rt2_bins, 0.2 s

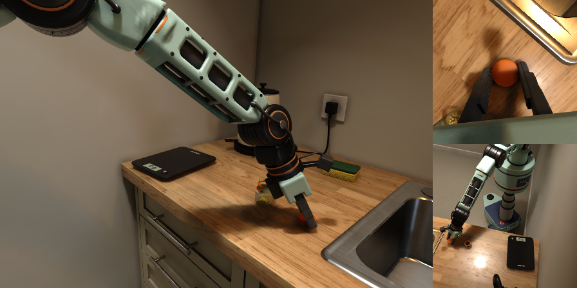R 369 -755 10, 5 -48 -88, -99 -10 0, 36. Camera -154 -587 338, 95 6 -31, 7 -100 3

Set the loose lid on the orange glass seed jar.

0 136 139 153 128 128 139 172
